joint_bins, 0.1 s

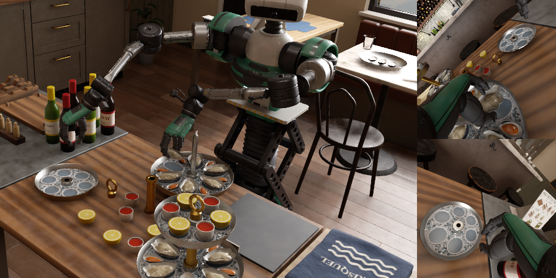R joints 91 44 -107 63 -117 52 -116, 659 -370 137, -1 0 -100, 87 -50 -1, 16, tips 15 31 124, 24 62 125, 7 62 125, -10 40 66, -21 39 60. L joints 93 8 -109 98 49 -75 101, 450 -92 134, 0 0 -100, -100 2 0, 49, tips 15 -13 124, 24 -78 126, 6 -76 125, -10 -41 60, -22 -40 54. Torso joints 322. Base. Camera 1738 945 1061, -73 -50 -46, -60 79 9

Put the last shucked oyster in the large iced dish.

128 128 128 128 128 128 128 43 128 128 128 128 128 128 128 128 128 128 128 128 128 128 128 125 127 126 126 125 129 130 92 128 128 128 128 128 128 128 128 128 128 128 128 128 128 128 128 128 128 128
